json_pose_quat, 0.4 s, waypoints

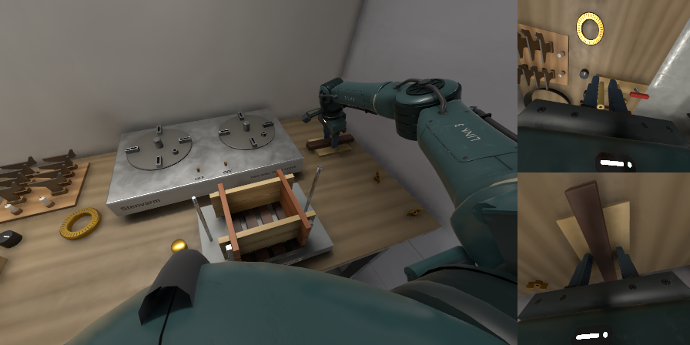R 593 -471 830, -1 -26 -97, 100 -3 0, 44. L 450 431 1037, 0 0 -100, -100 1 0, 18. Base. Head -18 48. Camera 104 -24 1315, 64 -21 -74, -31 -95 0
{"right": {"position": [0.593, -0.471, 0.830], "rotation": [0.092, 0.713, 0.689, -0.093], "gripper": 0.044}, "left": {"position": [0.450, 0.431, 1.037], "rotation": [0.000, -0.705, 0.709, 0.001], "gripper": 0.018}, "base": [0.000, 0.000, 0.000], "head": [-0.314, 0.836]}

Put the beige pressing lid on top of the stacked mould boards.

{"right": {"gripper": 0.000}}
